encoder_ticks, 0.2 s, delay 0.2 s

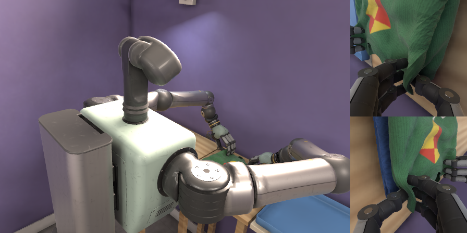R joints 93 33 -111 79 -31 25 69, 668 -49 73, 14 66 -74, 15 72 68, 1, tips 0 -8 143, 23 5 145, 0 11 147, -23 7 145. L joints 82 19 -90 32 -70 41 18, 704 118 58, 0 -70 -72, -1 72 -70, 3, tips 0 7 142, 23 -8 145, 0 -13 147, -23 -6 144. Torso joints 676. Base. Camera -301 -518 788, 63 65 -43, 74 -67 6
3104,2422,780,2943,1697,2336,2838,1,0,-8,143,23,5,145,0,11,147,-23,7,145,2980,2267,1026,2415,1254,2513,2251,3,0,7,142,23,-8,145,0,-13,147,-23,-6,144,676,0,0,2048

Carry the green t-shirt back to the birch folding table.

3107,2424,781,2946,1694,2336,2839,0,0,0,139,23,3,144,0,2,144,-23,5,144,2982,2269,1030,2419,1251,2509,2252,0,0,0,139,23,-5,144,0,-4,144,-23,-4,144,676,0,0,2048
